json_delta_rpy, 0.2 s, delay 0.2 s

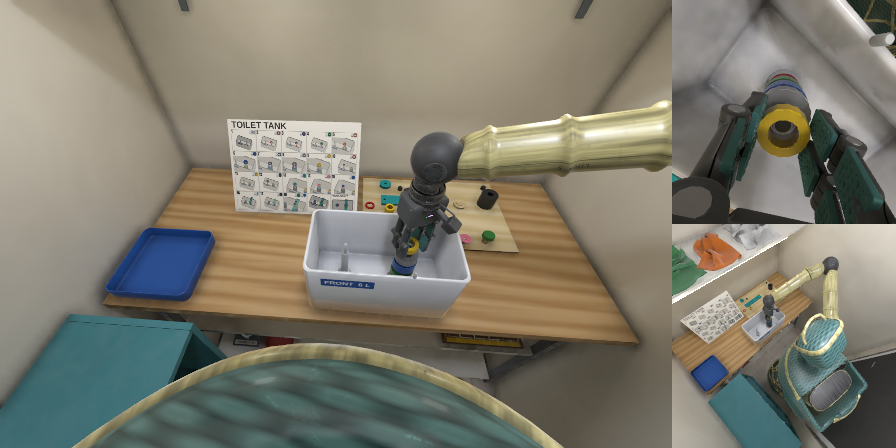R 544 -45 194, 0 -1 -100, -57 82 0, 41. Base. Camera 126 20 703, 63 17 -75, 26 -97 0

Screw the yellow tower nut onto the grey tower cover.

{"arm": {"position": {"x": 0.0, "y": -0.4, "z": -0.6}, "grip": 0.28}}
